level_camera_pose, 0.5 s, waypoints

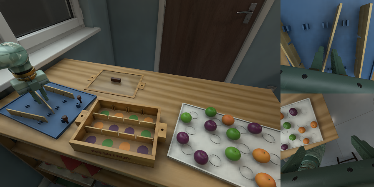R 530 152 124, 0 100 0, 90 0 -44, 110. L -435 417 437, 0 100 0, 65 0 76, 19. Base. Head 26 41. Camera 455, 0 66 75, 100 0 0
R632538281500600500590500456110 L391604359500600500565500576019 B500500500 E500500

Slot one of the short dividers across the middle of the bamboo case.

L391604359500600500565500576000
